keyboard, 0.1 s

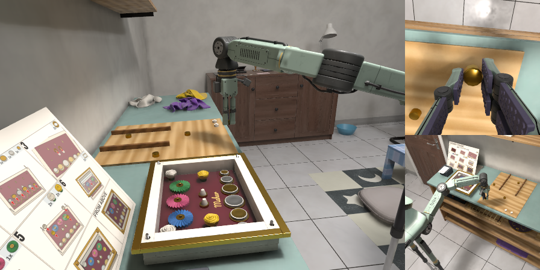R 76 279 909, 0 100 0, 17 0 -98, 23. Base. Camera 383, -2 35 94, 100 5 0

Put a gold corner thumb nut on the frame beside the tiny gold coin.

> d1 r3 s10 q4 x22
